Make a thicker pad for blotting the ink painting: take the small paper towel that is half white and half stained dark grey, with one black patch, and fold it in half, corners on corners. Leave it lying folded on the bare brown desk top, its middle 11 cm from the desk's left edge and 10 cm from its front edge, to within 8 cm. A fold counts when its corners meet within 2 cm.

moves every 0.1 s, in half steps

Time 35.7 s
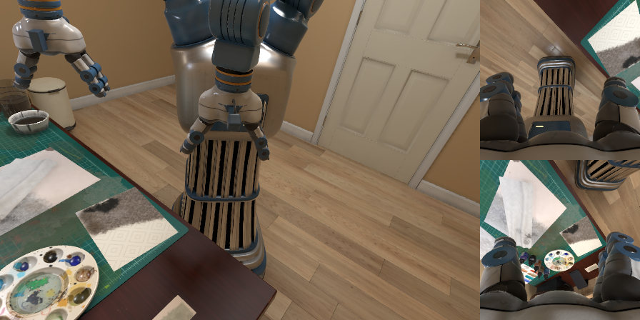C535 R421556375500600500599500515115t500428616i515570617m485570617e428441423 L504569355500600500401500485115t500572616i515429617m485429617e524462409

hold
R508506494499508502500t500505500i500494500m500494500 L520500509
R519518482499522504500t500511500i500488500m500488500 L552500524
R525528476500532506500t500511500i500489500m500489500 L573498530
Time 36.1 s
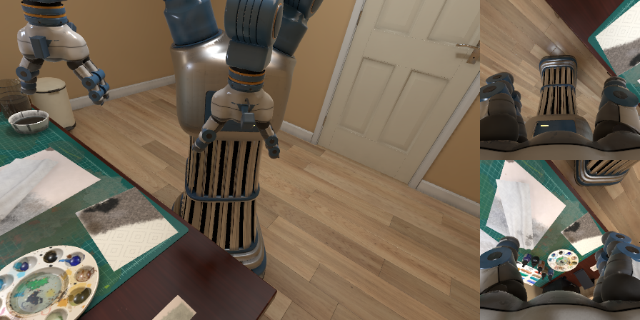C535 R424559373498600500600502504105t500435617i515562618m485562618e430442420 L512569358500600500401500485115t500572616i515429617m485429617e527460409

R528532472500534506500t500510499i500490499m500490499 L576498532
R528534472500534506500t500510499i500490499m500490499 L574500534
R527538474501532504500t500502500i500501500m500501500 L574500534
R530544473501532504500t500508501i500494501m500494501 L574498532
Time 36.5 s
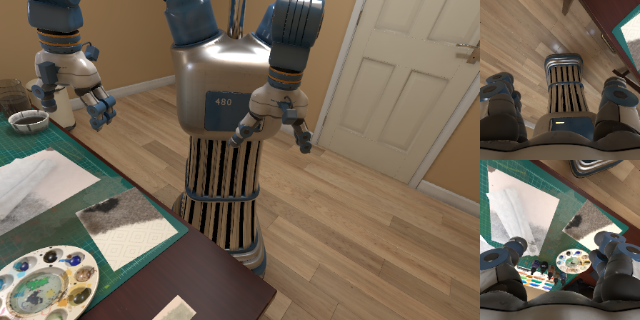C535 R430567367494600502597506478089t500444616i515555618m485555618e437447409 L528569366500600500401500485115t500572616i515429617m485429617e537454412

R532548473500534506500t500502500i500497500m500497500 L574498532
R532554473500532506500t500504500 L574500532
R532560473501532504500t500502499i500497499m500497499 L574500532
R532568471501532504500t500507500i500495500m500495500 L574500534
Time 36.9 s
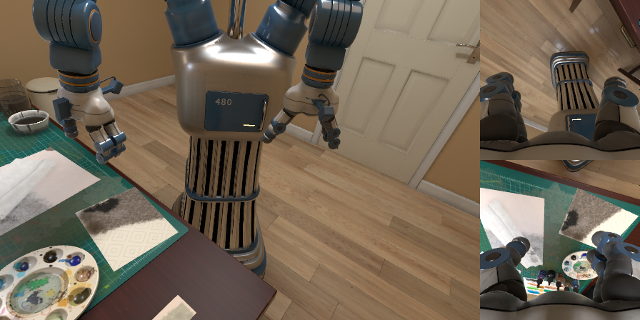C535 R438580360491599505588511453080t500448616i515550617m485550617e447457397 L545569373500600500401500485115t500572616i515429617m485429617e547450415

R532574471503530505500t500517498i500487499m500487499 L574500534
R527576476503526505500t500504500i500497500m500497500 L576498532
R524574481501522502500t500496500i500502500m500502500 L574498532
R518568486499518502500i500506500m500506500 L572500531
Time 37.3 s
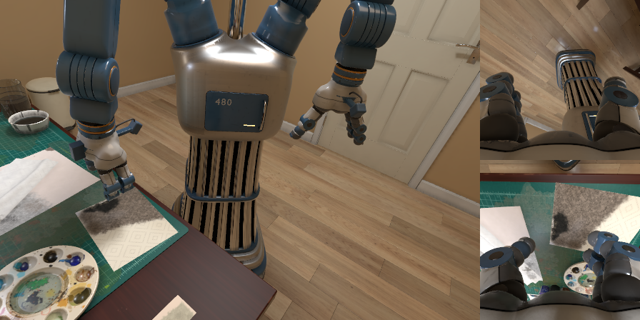C535 R444597355489599510577515438071t500453616i515546617m485546617e455473386 L562569381500600500401500485115t500572616i515429617m485429617e558447419

R513562489499512502500 L574500534
R508544492500508500500 L555498525
R505518497 L522498510
L501500502
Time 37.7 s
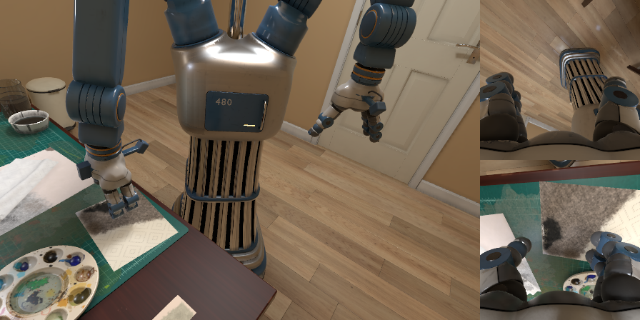C535 R445605354489599510573515434077t500450616i515549617m485549617e457482382 L571568385500600500401500485115t500572616i515429617m485429617e565446422

hold
hold
hold
R501522502500504500500
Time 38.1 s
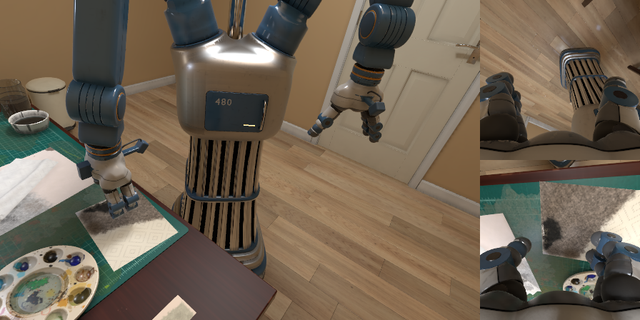C535 R445605354489599510573515434078t500450616i515549617m485549617e457482382 L571569385500600500401500485115t500572616i515429617m485429617e565446422

R503544505500506500500
R503540505500504500500
R501522502
R499510502
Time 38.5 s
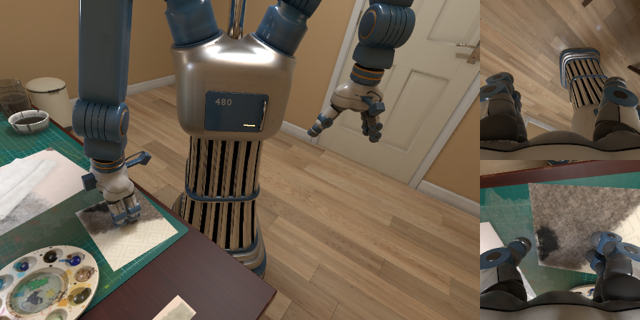C535 R446613354489599510571515432077t500449616i515549617m485549617e458488381 L571569385500600500401500485115t500572616i515429617m485429617e565446422

hold
hold
hold
R499502502501484502500
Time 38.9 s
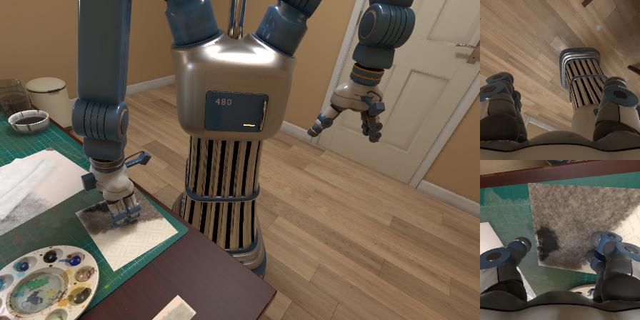C535 R446613354490599509573514433077t500449616i515549617m485549617e457488381 L571569385500600500401500485115t500572616i515429617m485429617e565446421

R500502500501468502500
R502502501503464503500
R502502499503462503500
R505502497503462503500i502500501
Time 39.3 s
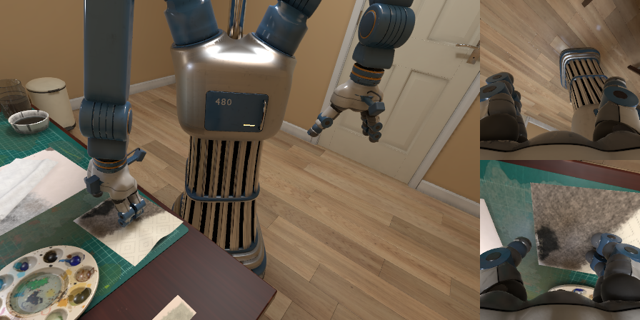C535 R446612353486599507588515455078t500449616i513550617m484549617e458488381 L571569385500600500401500485115t500572616i515429617m485429617e565446421

R507502498503462503500m501501501
R507502496501462504500i503500501
R508502494501462504500
R512502495503462505500i504501501
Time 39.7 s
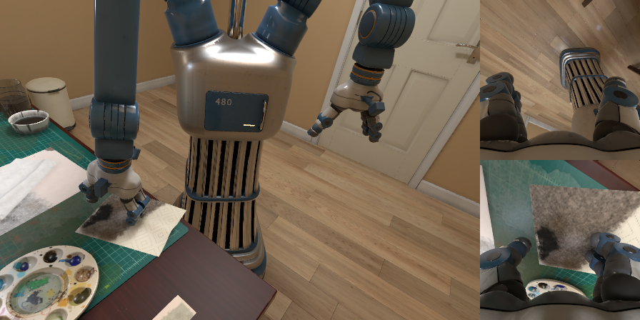C535 R447612352483598503597517481076t500449616i514548618m484548618e460487381 L571569385500600500401500485115t500572616i515429617m485429617e565446421

R514502495503462505500m501502500
R514502493503460505500i503502500
R514502493500460506500i503503500m501503500
R517502492500462506500
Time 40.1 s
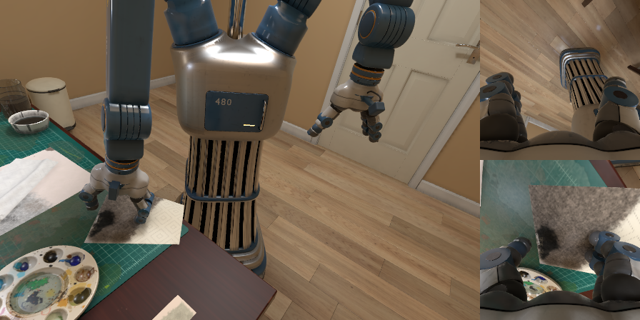C535 R450612350480598497597521510076t500449616i516547618m485548618e464487381 L571569385500600500401500485115t500572616i515429617m485429617e565446421

R517502492500462506500i502504500
R517502490498462508500m500504500
R519500491498464508500i501505500
R521500491498464508500m499505500
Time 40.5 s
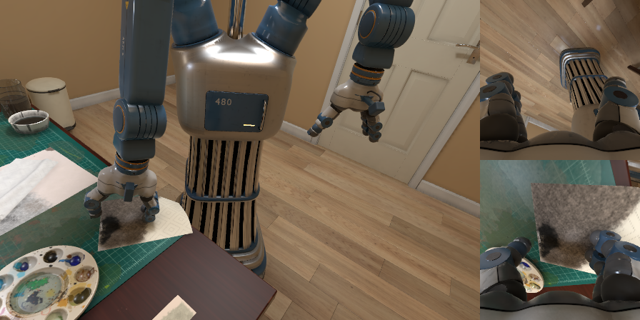C535 R454611347477597490590525536076t500449616i517548618m486548618e470487382 L571569385500600500401500485115t500572616i515429617m485429617e565446421

R520500489498462508500i500505499m499505499
R521500489496462507500i499505499
R522500487496464509500i499505499m498505499
R522500487494464509500i498505500
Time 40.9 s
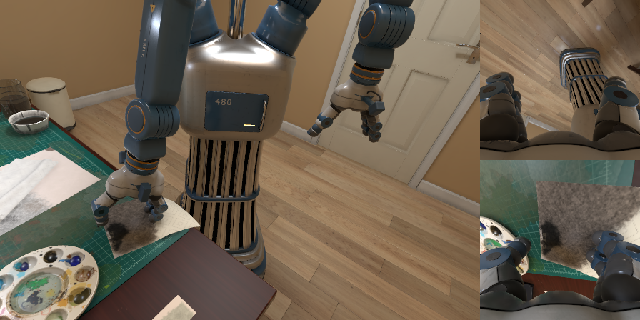C535 R458611345475595481575531558078t500449616i517550617m486550617e479487383 L571569385500600500401500485115t500572616i515429617m485429617e565446421

R522500487492464508500
R524500488492464508500i497503500
R524498488492466508500m498503500
R517488492490480508500
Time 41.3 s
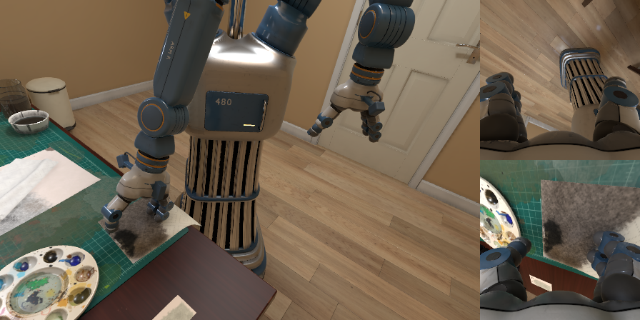C535 R463610343477593470556538574080t500449616i516552617m485552617e493490387 L571569385500600500401500485115t500572616i515429617m485429617e565446421

R510478501490494508500i497501501
R522472526487500509500i499499501m500499501e595508554
R537472549482500514500i500497501m501497501e627524583
R543470557479500515500i501497500e635536608
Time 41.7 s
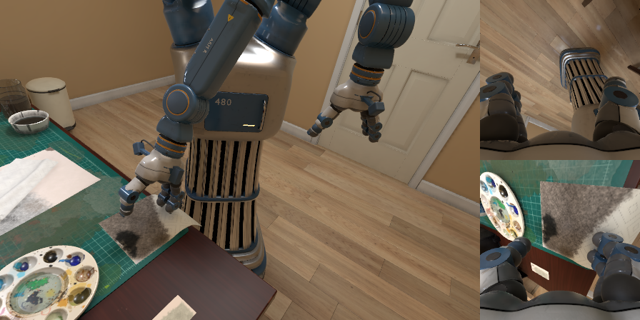C535 R469604350470586459552551569080t500449616i514552618m485551618e514493400 L571569385500600500401500485115t500572616i515429617m485429617e565446422

R540472552481500516500
R523484531489500510500
R506496510
hold
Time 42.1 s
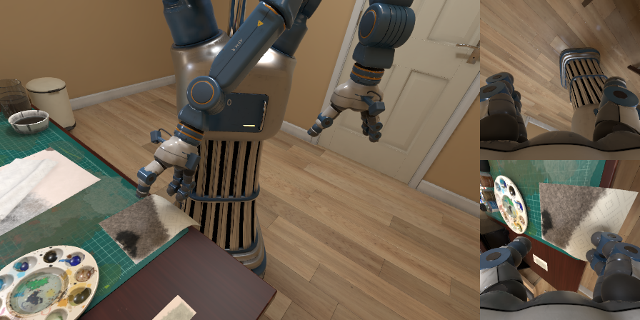C535 R473601355465582454549558565078t500449616i515550617m485550618e529498415 L571569385500600500401500485115t500572616i515429617m485429617e565446422

hold
hold
Re494488492
Re486482484 Le508500500
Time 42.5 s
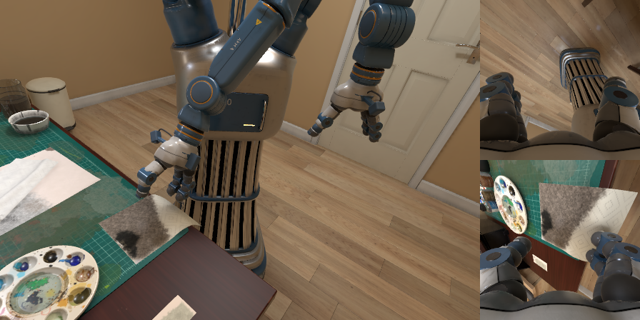C535 R473601355465582454549558565078t500449616i515550617m485550618e528497414 L571568385500600500401500485115t500572616i515429617m485429617e565446422

Re484480483
Re480480480
Re482478483
Re478480480
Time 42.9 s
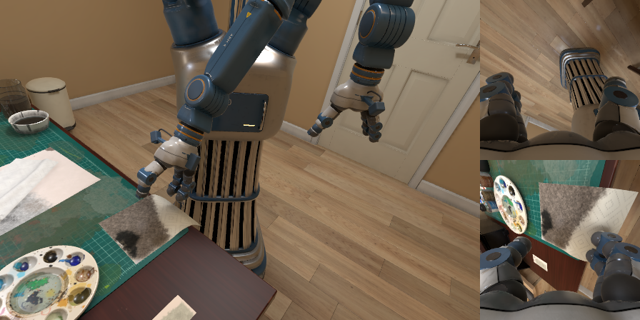C535 R473601355465582454549558565078t500449616i515550617m485550618e524493410 L571569385500600500401500485115t500572616i515429617m485429617e566446422

Re476480479
Re475480479
Re473480478
Re471480478
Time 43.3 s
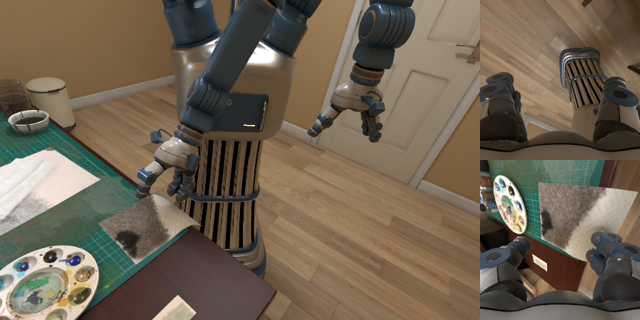C535 R473601355465582454549558565078t500449616i515550617m485550618e518488405 L571569385500600500401500485115t500572616i515429617m485429617e566446422

Re469480477
Re462478473
Re450474468
R505500505498500501500e454482471
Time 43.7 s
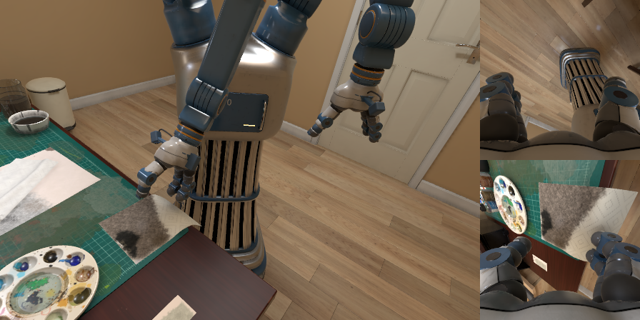C535 R473601355465581454549558565078t500449616i515550617m485550618e510484399 L571569385500600500401500485115t500572616i515429617m485429617e566446422

R522508526492502506500e520512511
R539518548487506511500e595548564
R544526553481506516500
R537534547476506519500
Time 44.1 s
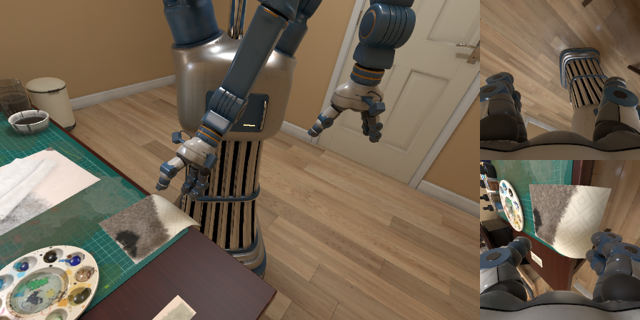C535 R481606365456572446545570556078t500449616i515550617m485550618e523492410 L571569385500600500401500485115t500572616i515429617m485429617e566446422

R523546529476504521500
R511554513476502521500
R504556507478500519500
R499556502478500519500e493586502
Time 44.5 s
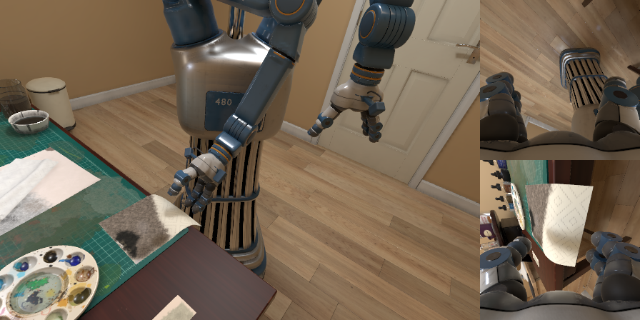C535 R483618368446553435534585541078t500449616i515550617m485550618e534514423 L571569385500600500401500485115t500572616i515429617m485429617e566446422

R487542488481500516500e477568477
R476524475484500512500e471546468
R477510471490500508500e470526463
R479500476495500505500e472510464
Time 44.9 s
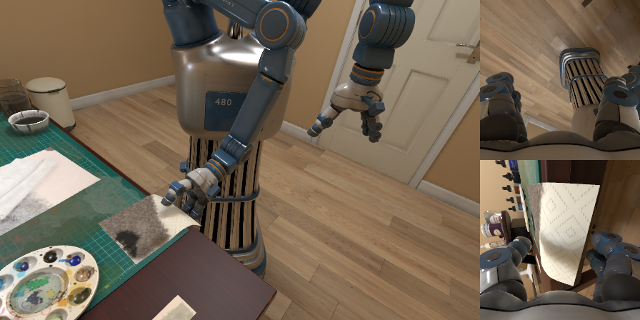C535 R479623363441541431527591532078t500449616i515550617m485550618e528526417 L571569385500600500401500485115t500572616i515429617m485429617e566446422

R487496486e485500479
Re497498495
hold
hold
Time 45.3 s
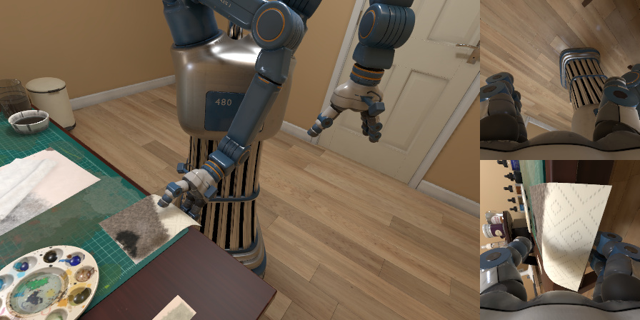C535 R478622362441541430526591531078t500449616i515550617m485550618e526526414 L571569385500600500401500485115t500572616i515429617m485429617e566446422

R501480502500498500500
R503462505
R506454508
R506456510
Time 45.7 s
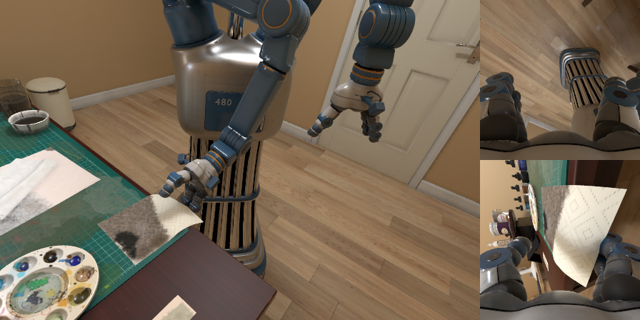C535 R478614363442541430526591532078t500449616i515550617m485550618e528519415 L571569385500600500401500485115t500572616i515429617m485429617e566446422

R505456505
R502456501
R495456495502500499500
R490456489505500495500
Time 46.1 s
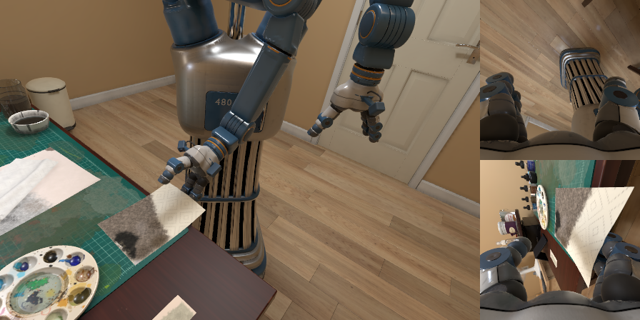C535 R478604362442543430527590533078t500449616i515550617m485550618e530509415 L571569385500600500401500485115t500572616i515429617m485429617e566446422

R487458486505500495500
R484460481505500495500
R481464478506500493500
R478466474506500493500
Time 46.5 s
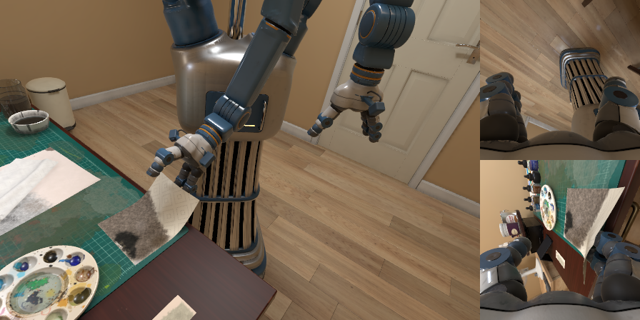C535 R475596358445549432531587537078t500449616i515550617m485550618e527498412 L571569385500600500401500485115t500572616i515429617m485429617e566446422

R475472471510500492500
R469478467511502490500
R466488464511500490500e470476473
R467500462513500489500e475488477
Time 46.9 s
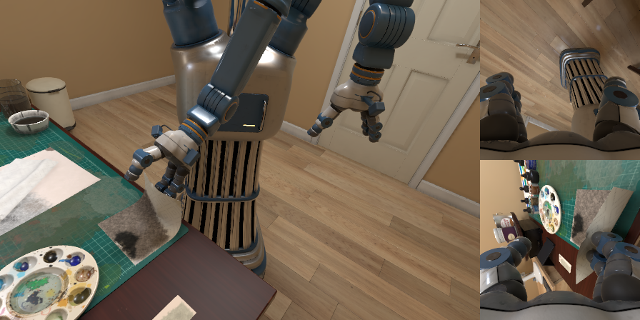C535 R468592350448558437537581545078t500449616i515550617m485550618e520490406 L571569385500600500401500485115t500572616i515429617m485429617e566446422

R469508461514500487500e474496474
R467514462514500487500e467502469
R468522465516500488500e456502462
R471528468516500488500e452504461
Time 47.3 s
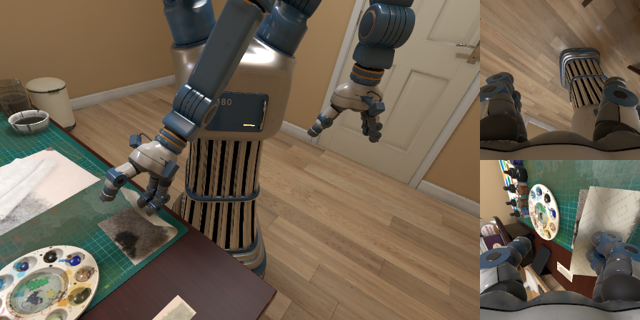C535 R461597341454570445545572554078t500449616i515550617m485550618e513490399 L571569385500600500401500485115t500572616i515429617m485429617e566446422

R475534471516500486500e452508463
R479536476514500487500e451512464
R487522486508500492500e467506477
Re489500493
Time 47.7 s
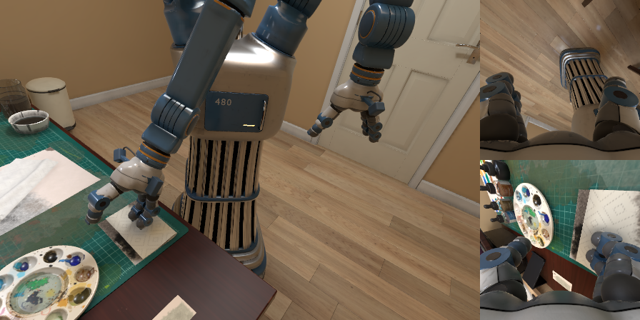C535 R457603337460578452550563560078t500449616i515550617m485550618e504493392 L571568385500600500401500485115t500572616i515429617m485429617e566446422

hold
hold
R500498500
hold
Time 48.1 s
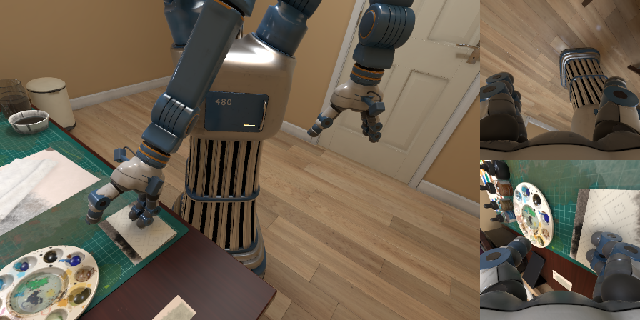C535 R457603337460578452550563560078t500449616i515550617m485550618e504493392 L571569385500600500401500485115t500572616i515429617m485429617e566446422

R492502508503498497500
R480504522508498492500e454478480
R470508529513500489500
R470514529513498489500
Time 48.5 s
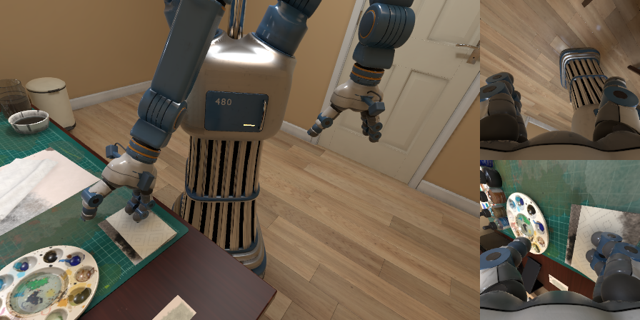C535 R452604341465583457553555564078t500449616i515550617m485550618e495489389 L571569385500600500401500485115t500572616i515429617m485429617e566446422

R478518521508498492500
R491520510
R499518502
R500514500
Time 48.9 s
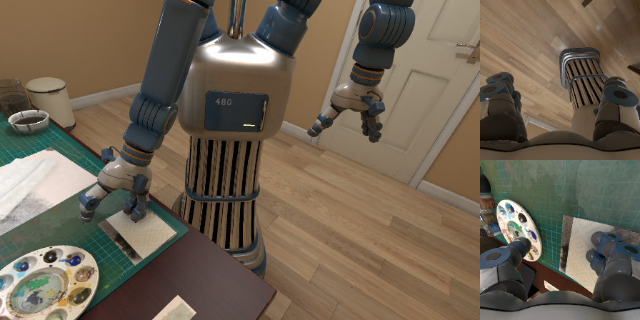C535 R451608343467585459553552566078t500449616i515550617m485550618e488489385 L571569385500600500401500485115t500572616i515429617m485429617e566446422

R502508501
R505506497
R520506489m499501500
R541504478500498500500
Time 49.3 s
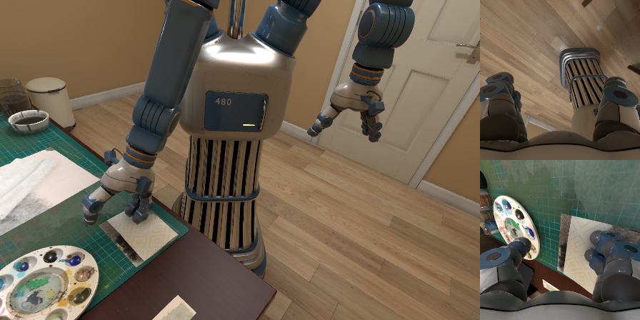C535 R453609342468585459553552567076t500449616i517547617m487547617e490490386 L571569385500600500401500485115t500572616i515429617m485429617e566446422

R557504472m498503500
R561504471499498502500i498503500m497504500
R561502471498496501500i498504500
R561502471498496499500m497505500
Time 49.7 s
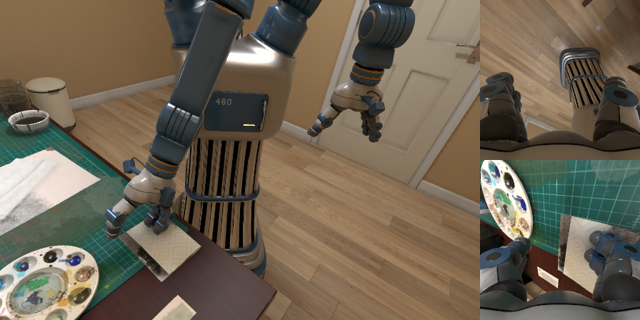C535 R466609336469585459551552568076t500449616i516548617m486547617e502494391 L571569385500600500401500485115t500572616i515429617m485429617e566446422

R549504478i498504500m497505500
R530504487i498505501m497505500
R514498493m497506500
R505486497i498505500
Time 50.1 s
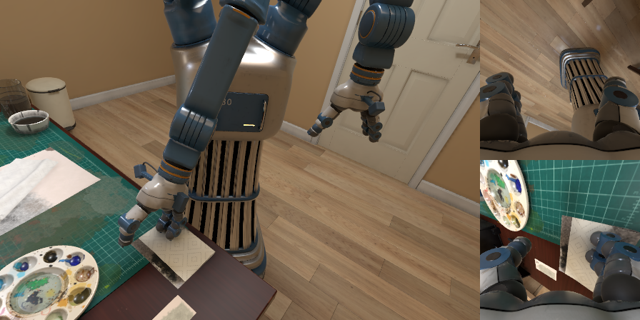C535 R472608333469586459551552569078t500449616i515550618m484550618e507497394 L571569385500600500401500485115t500572616i515429617m485429617e566446422

R513478491
R528476479i500501500m500500499
R541482469i501498500m501498500
R547492465m502497500
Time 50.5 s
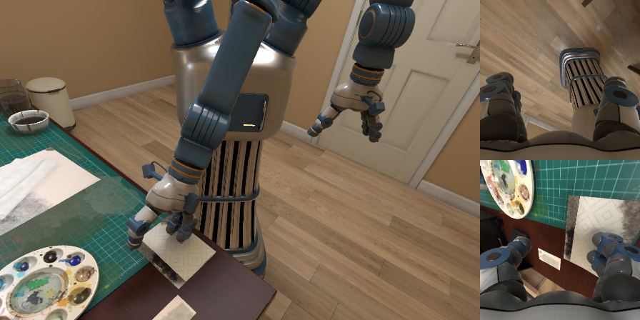C535 R479604328469585458551552568080t500449616i515551618m484551617e512497397 L571569385500600500401500485115t500572616i515429617m485429617e566446422

R545502464
R541512469
R528518479e514542510
R513520491e505532503
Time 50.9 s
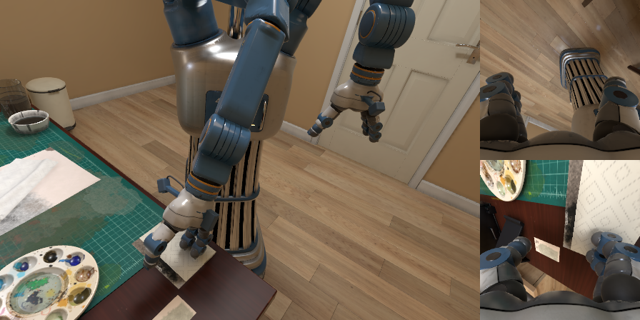C535 R486607322469585458551552568078t500449616i515550618m485550617e516506400 L571569385500600500401500485115t500572616i515429617m485429617e566446422

R502518499e500518500
R500514500e498512499
R502510499e500512500
R505506497e503514503
